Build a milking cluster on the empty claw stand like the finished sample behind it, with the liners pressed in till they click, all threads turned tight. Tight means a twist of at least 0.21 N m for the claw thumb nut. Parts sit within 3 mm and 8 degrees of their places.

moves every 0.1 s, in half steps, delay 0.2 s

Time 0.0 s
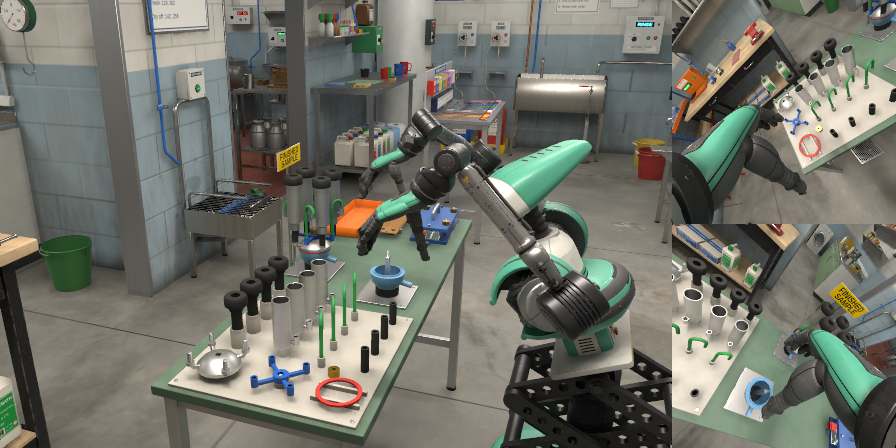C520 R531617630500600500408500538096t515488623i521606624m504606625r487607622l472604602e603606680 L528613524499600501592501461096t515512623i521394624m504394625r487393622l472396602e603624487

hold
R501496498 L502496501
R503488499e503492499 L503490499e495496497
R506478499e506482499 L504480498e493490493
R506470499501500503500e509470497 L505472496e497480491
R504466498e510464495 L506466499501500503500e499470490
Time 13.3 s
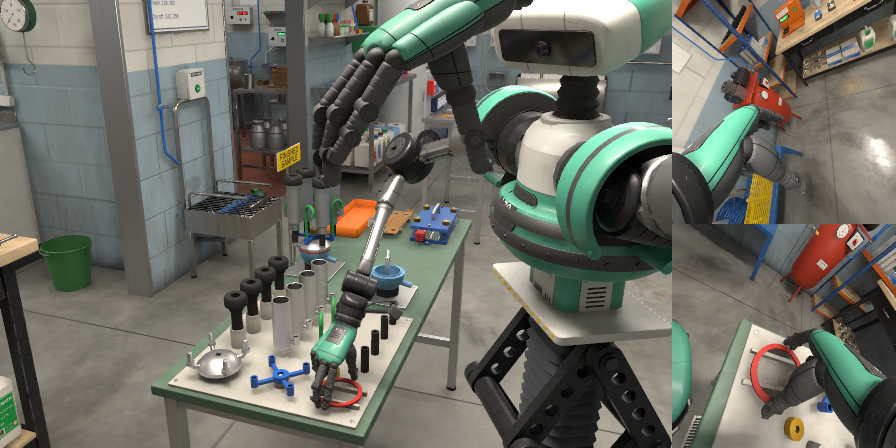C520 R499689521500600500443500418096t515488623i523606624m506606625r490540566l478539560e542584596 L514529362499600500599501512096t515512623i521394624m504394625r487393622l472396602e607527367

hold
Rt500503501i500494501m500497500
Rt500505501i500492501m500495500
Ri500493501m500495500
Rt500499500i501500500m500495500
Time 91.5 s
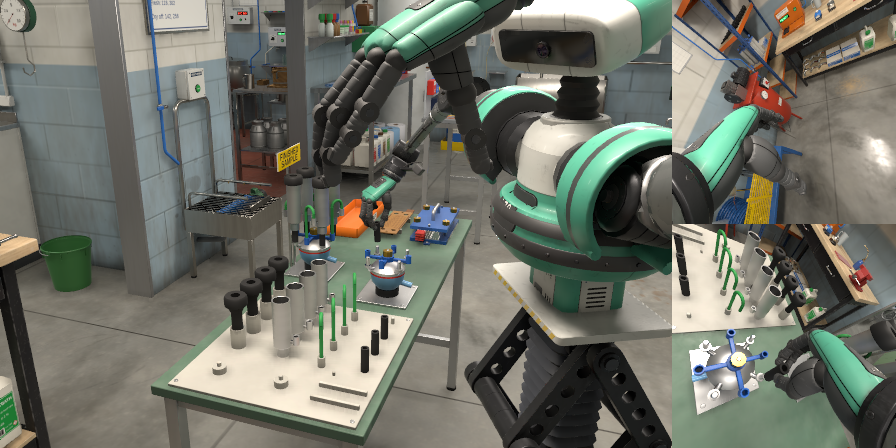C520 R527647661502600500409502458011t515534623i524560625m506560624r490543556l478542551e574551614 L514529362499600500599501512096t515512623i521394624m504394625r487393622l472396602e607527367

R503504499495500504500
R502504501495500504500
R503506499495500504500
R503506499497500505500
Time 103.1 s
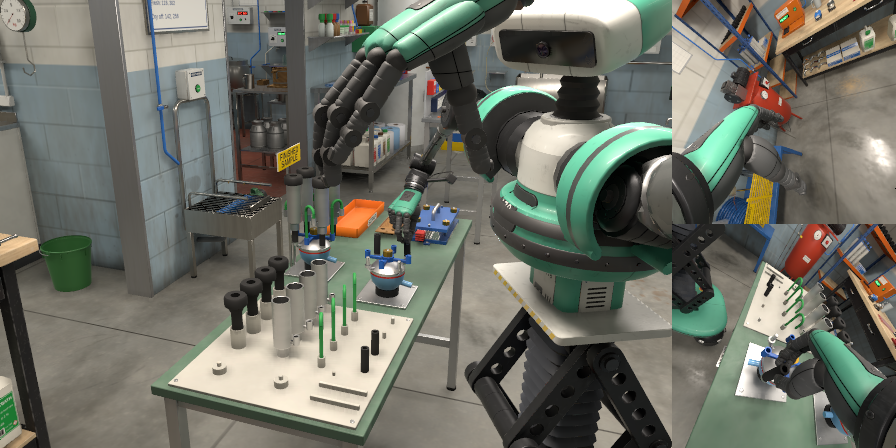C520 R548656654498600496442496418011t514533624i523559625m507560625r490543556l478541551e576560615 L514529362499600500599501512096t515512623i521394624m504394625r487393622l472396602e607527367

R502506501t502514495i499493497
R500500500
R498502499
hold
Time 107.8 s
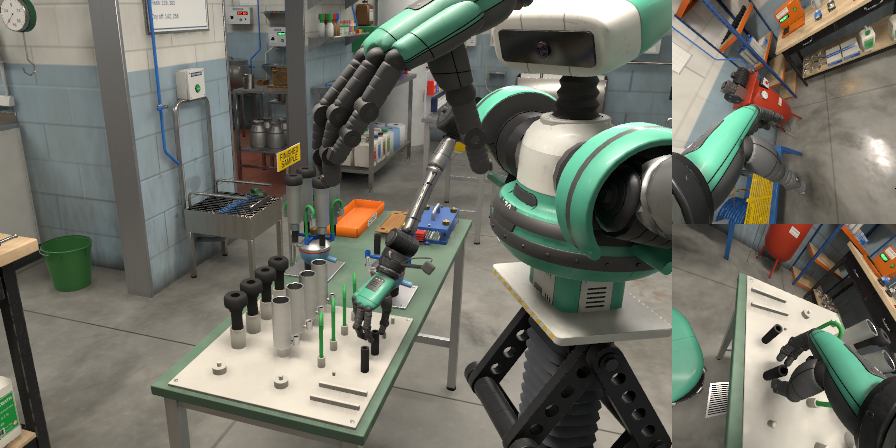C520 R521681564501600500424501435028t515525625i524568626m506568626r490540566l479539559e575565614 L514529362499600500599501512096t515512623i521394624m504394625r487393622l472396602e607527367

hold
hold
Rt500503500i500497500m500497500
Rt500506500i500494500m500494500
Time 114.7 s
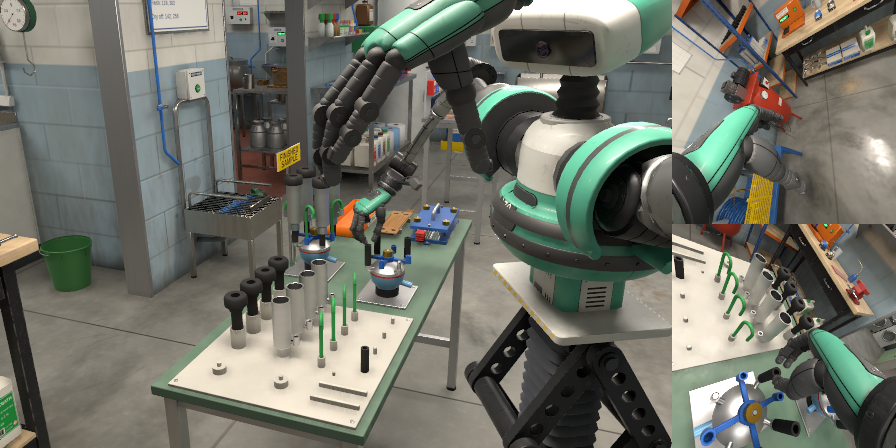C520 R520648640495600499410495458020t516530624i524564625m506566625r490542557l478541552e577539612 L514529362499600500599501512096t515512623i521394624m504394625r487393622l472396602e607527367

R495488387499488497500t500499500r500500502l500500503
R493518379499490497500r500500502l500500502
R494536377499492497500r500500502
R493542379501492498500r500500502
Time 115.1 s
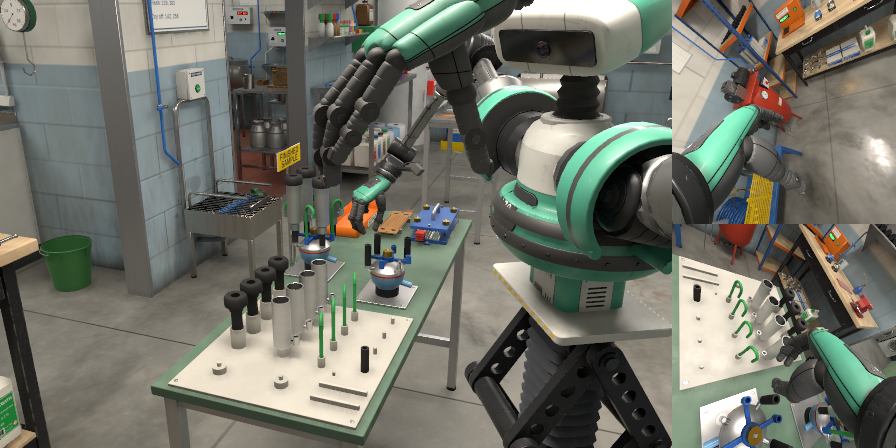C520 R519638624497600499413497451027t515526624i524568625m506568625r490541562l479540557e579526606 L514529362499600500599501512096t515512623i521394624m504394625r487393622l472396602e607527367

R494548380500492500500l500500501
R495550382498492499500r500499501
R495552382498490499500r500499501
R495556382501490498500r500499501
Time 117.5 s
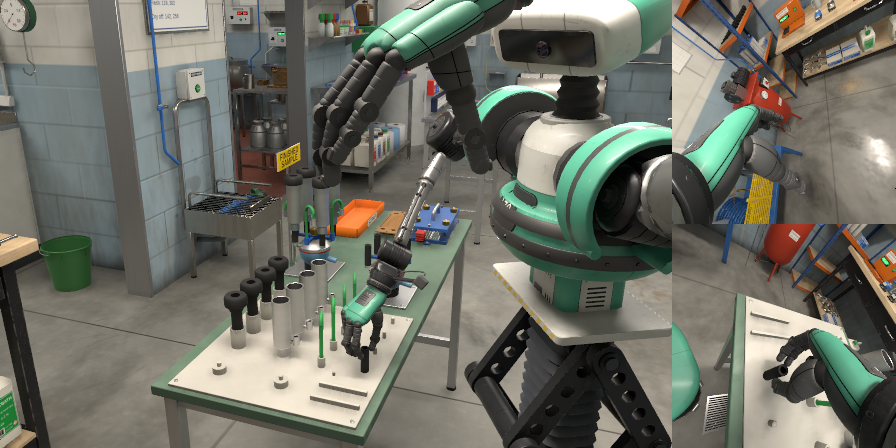C520 R514681546500600500423500436027t515526624i524568625m506568625r490540566l478539559e569575612 L514529362499600500599501512096t515512623i521394624m504394625r487393622l472396602e607527367

Rt500502500i499499500m500497500
Rt500504500i499497500m500495500
Rm500495500
Rt500503500i500497500m500495500
Rt500503500i500497500m500496500
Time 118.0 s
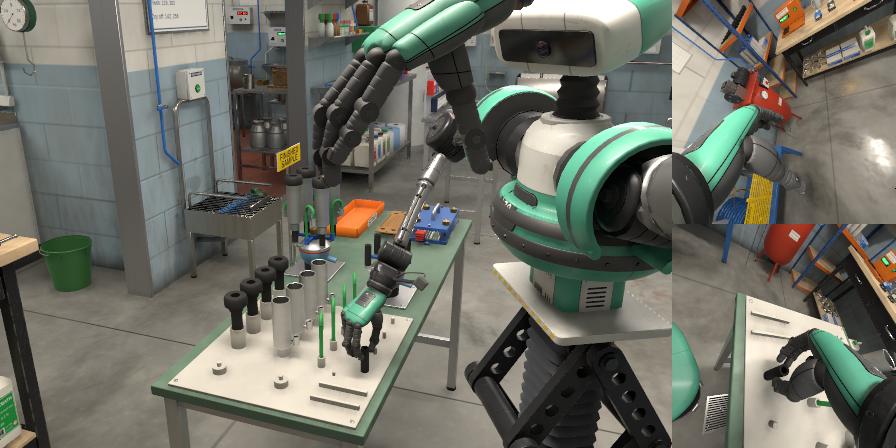C520 R514681546500600500423500436022t515528624i523566625m506564625r490540566l478539559e569575612 L514529362499600500599501512096t515512623i521394624m504394625r487393622l472396602e607527367

Rt500503500
Rt500503501i500497501
Rt499500500i500501501
Rt500505498i500500499m500497498r500500499l501500499
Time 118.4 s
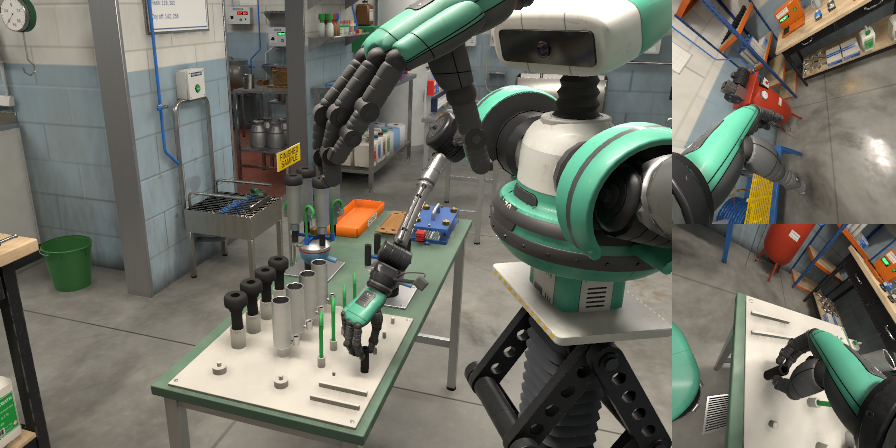C520 R514681546500600500423500436016t515531624i523562625m506561626r490540566l478539559e569575612 L514529362499600500599501512096t515512623i521394624m504394625r487393622l472396602e607527367

Rt500506498i500499499m500496499r500500497l501500497
R500496500
R500474500t500506499i500498500m500495499r500500497l500500497
R501446503i500497499r500500497
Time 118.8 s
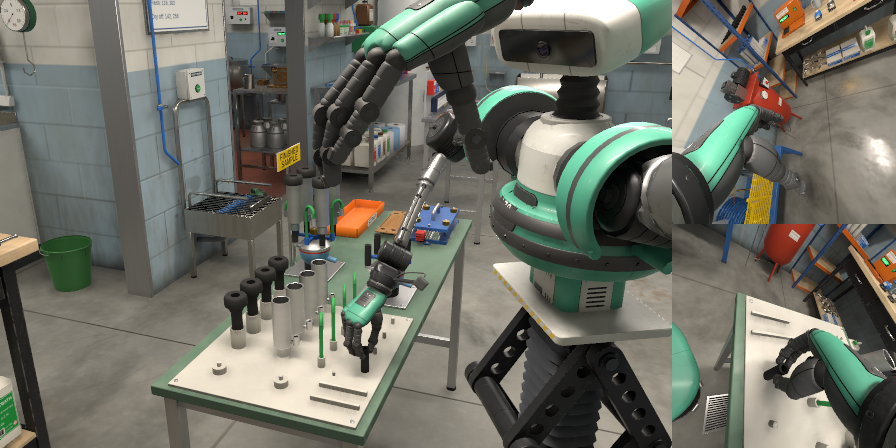C520 R514681546500600500423500436013t515533624i524562625m507560625r490540564l479540557e569575612 L514529362499600500599501512096t515512623i521394624m504394625r487393622l472396602e607527367

R502422511500504500500t500507498i499496499m499494498r500500497l500501498
R509410527500508500500t501509497m499494497r500500497l501501498
R519420562500508500500t501511496i499496499m499493497r500501497l501501498
R530440593500508500500t501512496i499495499m500493497l500501498
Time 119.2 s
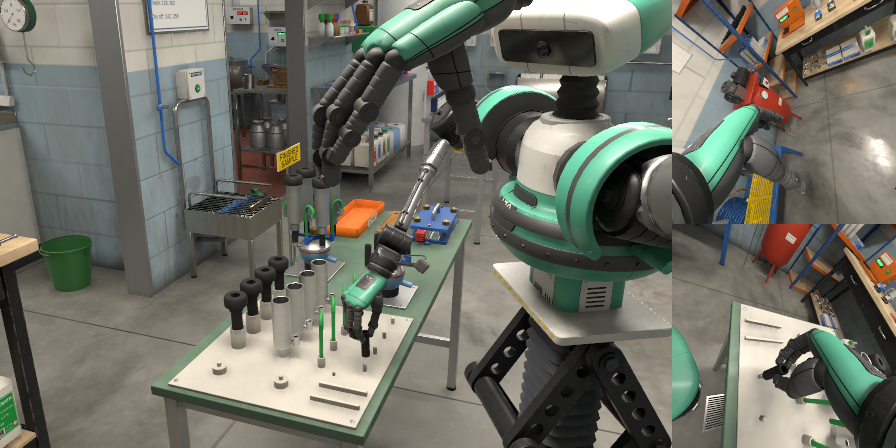C520 R514669548500600500422500437012t515533624i523561625m506559626r490540560l479540555e571567613 L514529362499600500599501512096t515512623i521394624m504394625r487393622l472396602e607527367

R536458614t500513496i499494498m500493497r500501498l500500498
R539468620499506497500t500514495i499493497m500492496l500501498
R540476621499506497500r499501499
R540480621500506500500i499493498l500501499
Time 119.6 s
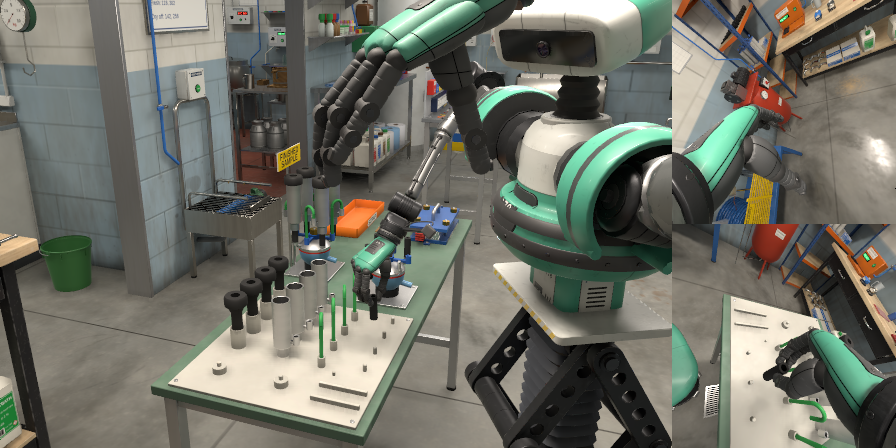C520 R520657568500600500419500441011t516534624i523561625m506558625r490541557l479541552e581546614 L514529362499600500599501512096t515512623i521394624m504394625r487393622l472396602e607527367

R539482620500506500500
R539484620501506498500t499509498i499496499m500495498r500502499
R540484621501508498500
R538484622501510498500
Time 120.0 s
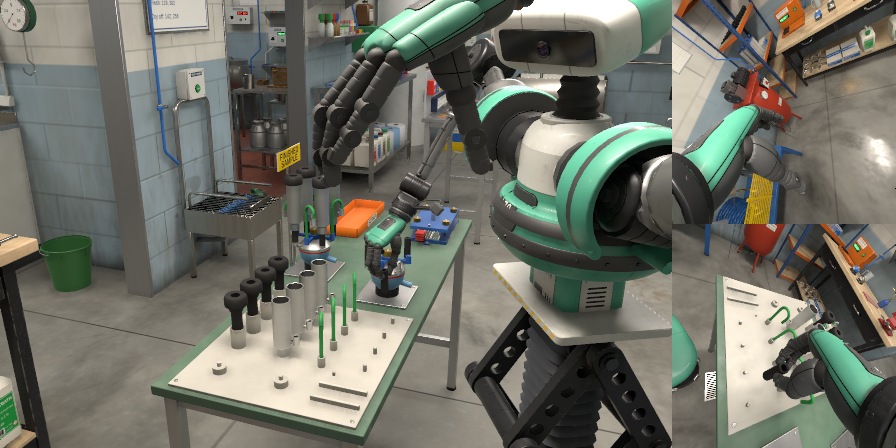C520 R529652593500600500416500445010t516534623i523561625m506558625r490542556l478542551e587532610 L514529362499600500599501512096t515512623i521394624m504394625r487393622l472396602e607527367

R536484621501514498500
R535486615501516498500
R532488602501514498500
R526490581501510498500t499508497m500496498
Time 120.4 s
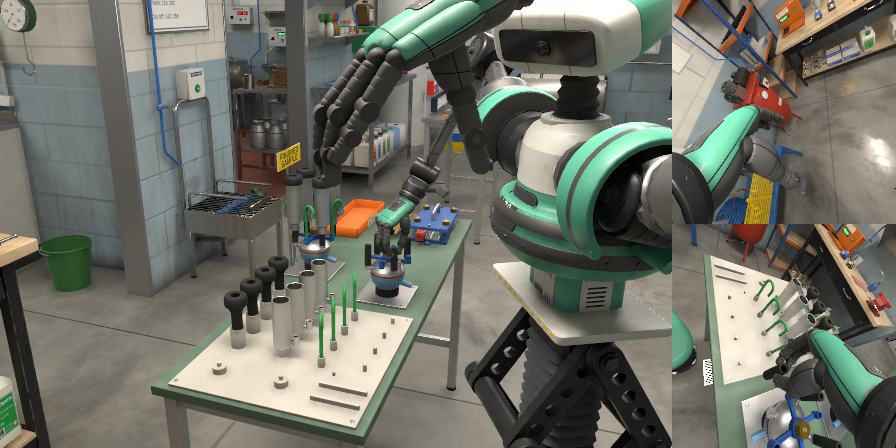C520 R536649618501600500412501452011t516534624i523561625m506558625r490543556l478542551e588529608 L514529362499600500599501512096t515512623i521394624m504394625r487393622l472396602e607527367

R514494545
R505496515
Rt499509497m500495498
Rt499510497
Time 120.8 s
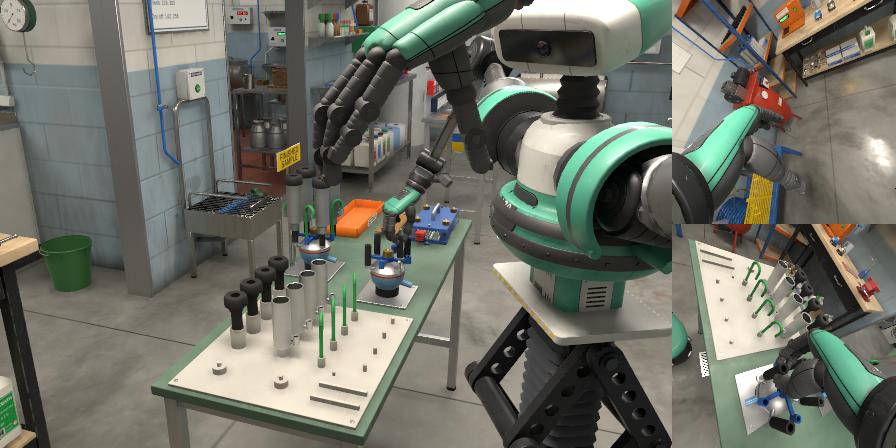C520 R541647632501600500409501458011t515533624i523561625m506559625r490543556l478542551e587530609 L514529362499600500599501512096t515512623i521394624m504394625r487393622l472396602e607527367

R498500499
R499504502501500503500
R499506502500500504500
R502506501497500505500
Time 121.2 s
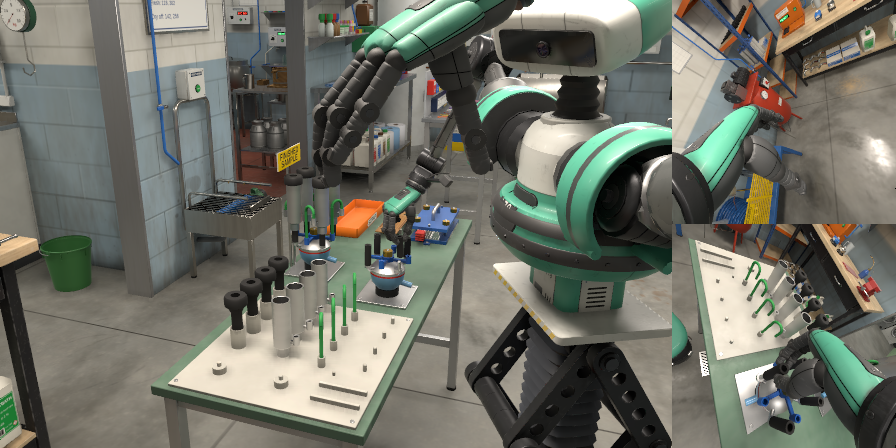C520 R541647632501600501409502458011t515534624i523561625m506559625r490543556l478542551e587530609 L514529362499600500599501512096t515512623i521394624m504394625r487393622l472396602e607527367

R500506500497500505500
R500506500498500506500
R500506500498500506500
R502508501
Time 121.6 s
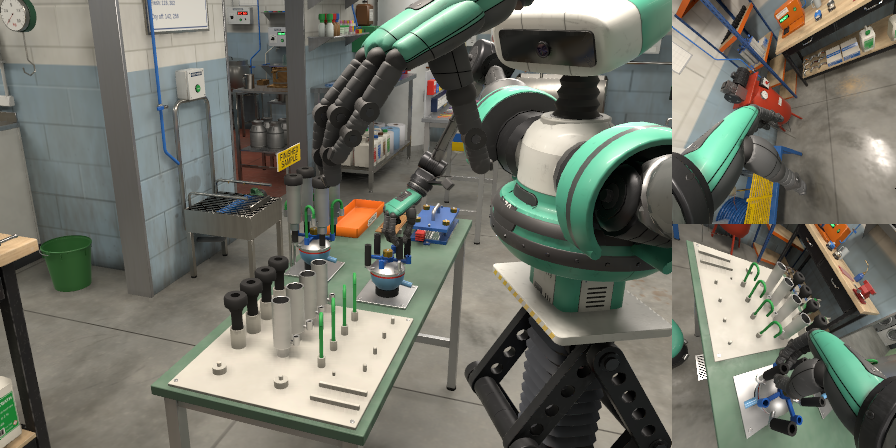C520 R541649633498600499409497458011t515534624i523561625m506559625r490543556l478542551e588532609 L514529362499600500599501512096t515512623i521394624m504394625r487393622l472396602e607527367

R502510501
R499510502
R499510502
R499510502
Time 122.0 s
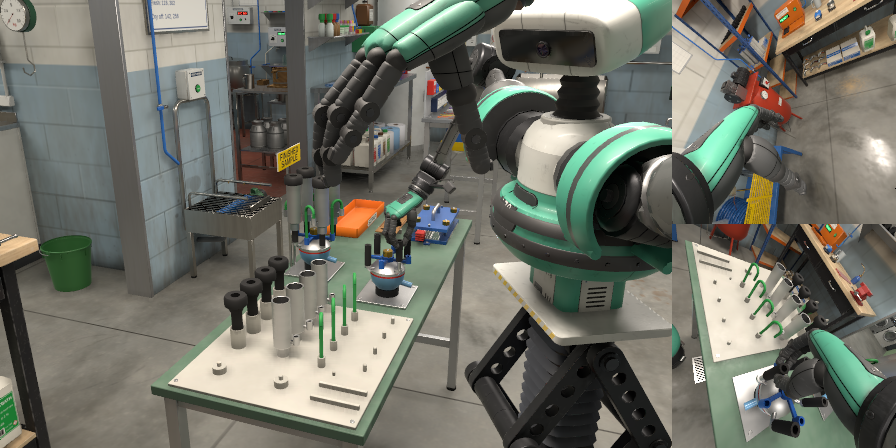C520 R541651633495600498410495458011t515534624i523561625m506559625r490543556l478542551e589534610 L514529362499600500599501512096t515512623i521394624m504394625r487393622l472396602e607527367

R499510502t501509498
R500510500
R500510500
R500510500
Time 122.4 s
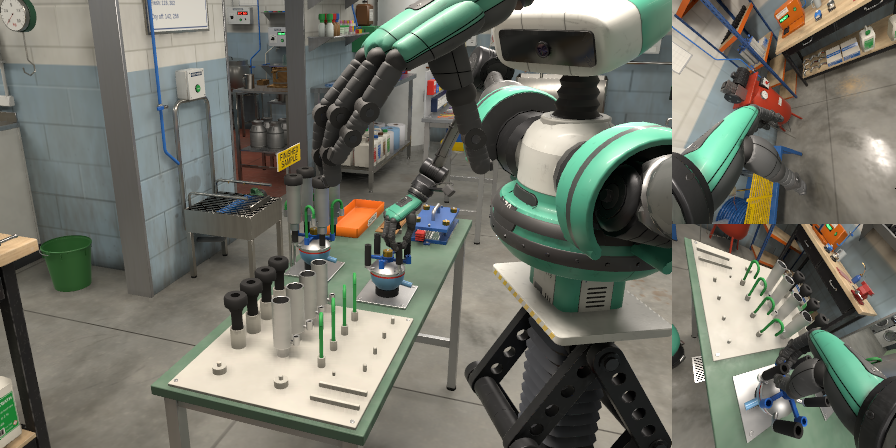C520 R540653633495600498409495458011t515534624i523561625m506559625r490543556l478542551e588536611 L514529362499600500599501512096t515512623i521394624m504394625r487393622l472396602e607527367

R500508500
R500508500
R498510499
R498510499
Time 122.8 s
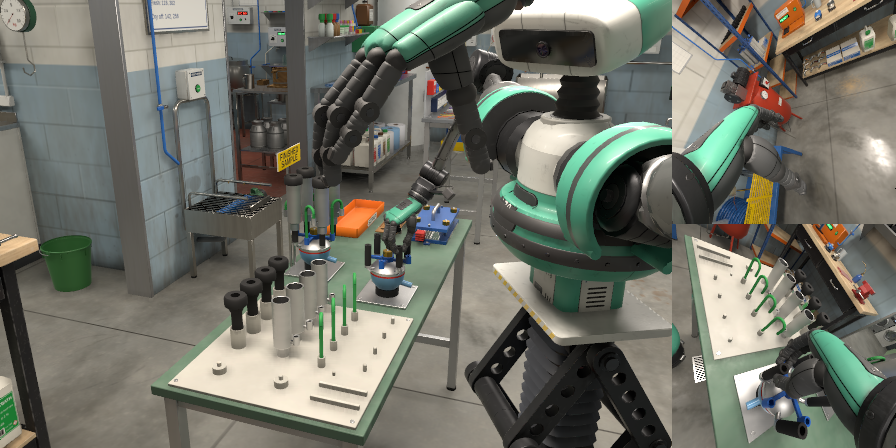C520 R541655633495600498409495458011t515534624i523561625m506559625r490543556l478542551e588538612 L514529362499600500599501512096t515512623i521394624m504394625r487393622l472396602e607527367

R500510500
R500506500
R500500500t500510497i500495499
Rt500512496m500494498
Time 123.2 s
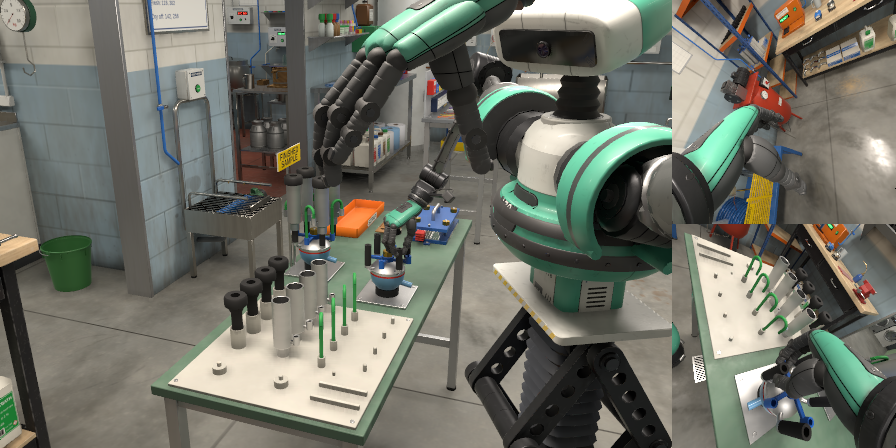C520 R541657633495600498409495458011t515533624i523561625m506558625r490543556l478542551e587539612 L514529362499600500599501512096t515512623i521394624m504394625r487393622l472396602e607527367

R499502502i499495498
hold
hold
hold
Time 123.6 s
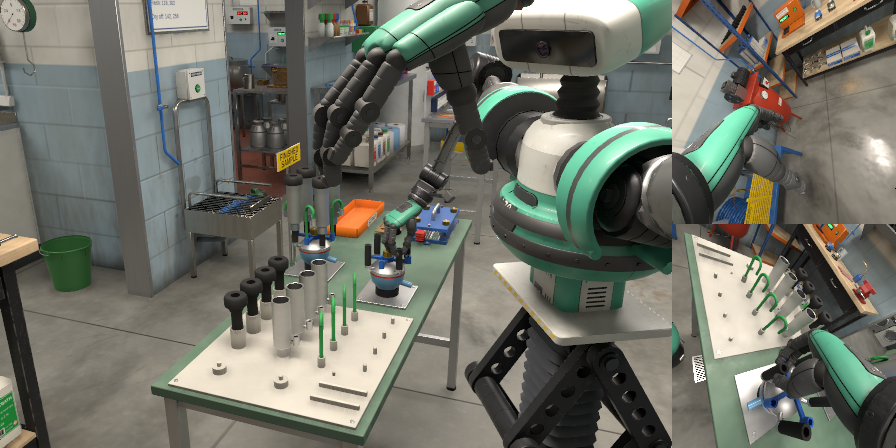C520 R540657633495600498409495458011t515534624i524561625m506558625r490543556l478542551e587539612 L514529362499600500599501512096t515512623i521394624m504394625r487393622l472396602e607527367

R500502500t500510497i499495499m500495498
Rt500505499i500498500m500498499
Rt500499500i500501500m500501500
Rt500499500
Rt500499500i500502500m500502500
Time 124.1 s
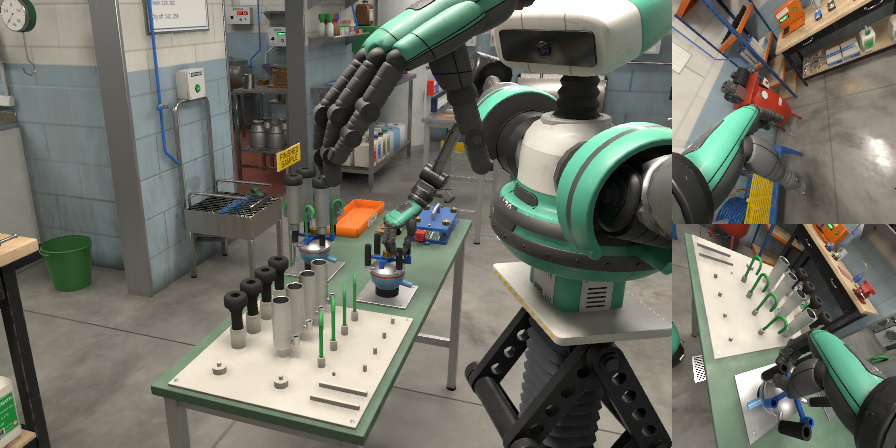C520 R541657633495600498409495458012t515533624i524561625m506559625r490543556l478542551e587539612 L514529362499600500599501512096t515512623i521394624m504394625r487393622l472396602e607527367

Rt500498500i500502500m500502500
Rt500496500i500504500m500504500
R500498500t500491500i500510500m500512500r500498504l500498504
Rt500486500i500515501m500516500r500499503l500499503
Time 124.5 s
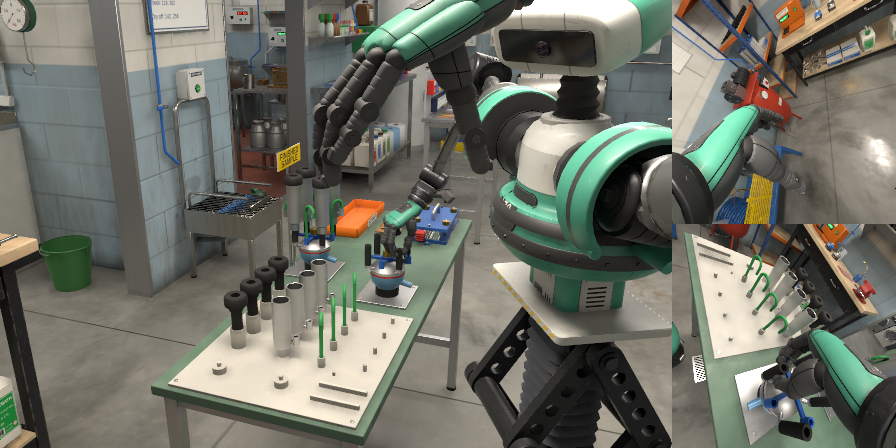C520 R540657633495600498409495458017t515531624i524564625m506561625r490543556l478542551e587539612 L514529362499600500599501512096t515512623i521394624m504394625r487393622l472396602e607527367

Rt500487500i500513501m500514500r500498506l501498505
Ri500506500r500500504l500500503
Rr500500504l500500503
Rr500500502l500500502
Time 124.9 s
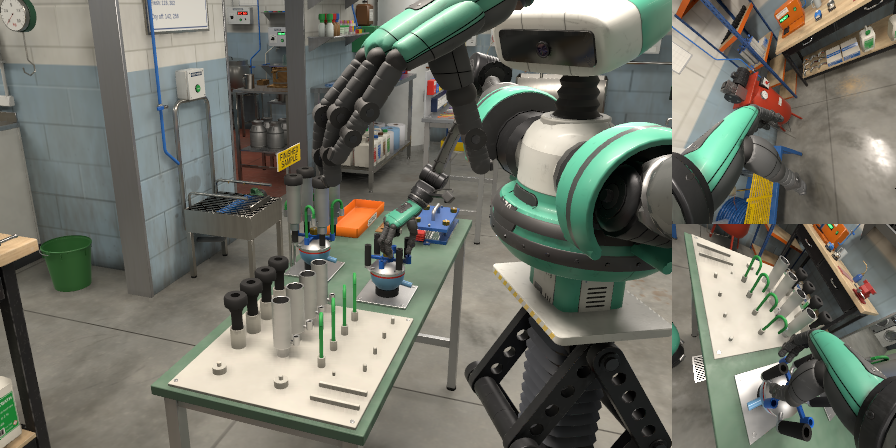C520 R540657633495600498409495458047t515516624i524579626m506578625r490541561l478540555e587539612 L514529362499600500599501512096t515512623i521394624m504394625r487393622l472396602e607527367

Rr500500502
Rr500500502l500500501
R500498500l500500501
R500496500r500499501
R500484500r500499501
R500470500l501499501
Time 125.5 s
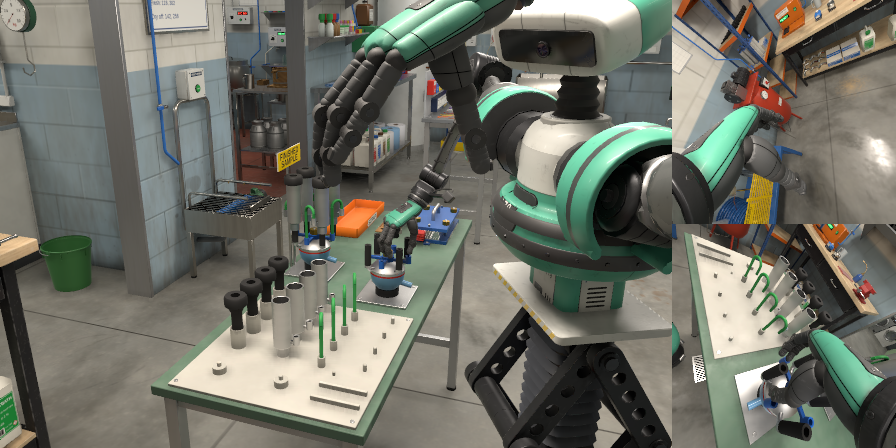C520 R540657633495600498409495458050t515514624i524579625m506579625r490541565l478540558e587539612 L514529362499600500599501512096t515512623i521394624m504394625r487393622l472396602e607527367

R498454499499516497500
R495444497499536497500
R471456493499554497500
R435478486502566497500
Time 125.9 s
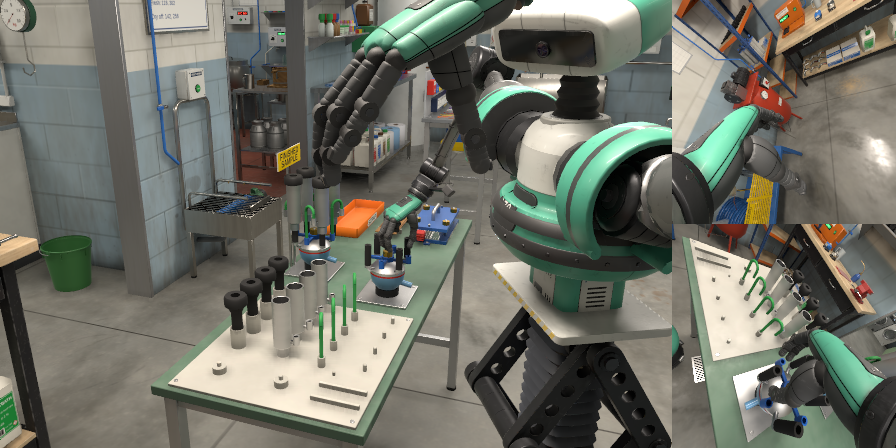C520 R540651633496600498408496461050t515514624i524579625m506579625r490540566l479539559e589534610 L514529362499600500599501512096t515512623i521394624m504394625r487393622l472396602e607527367

R404498479500566496500
R388510475500560496500
R380518472499556497500e516582530
R376520470501556498500e504608534
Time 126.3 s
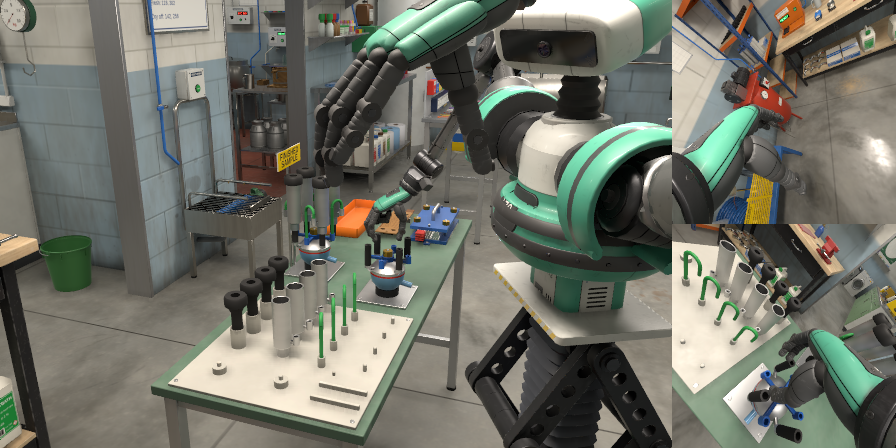C520 R529645630499600500400499504050t515514624i524579625m506579625r490540566l479539559e593529608 L514529362499600500599501512096t515512623i521394624m504394625r487393622l472396602e607527367

R379520469503558499500e472606529
R381520471504560500500
R393518471503562502500
R409514472503562502500
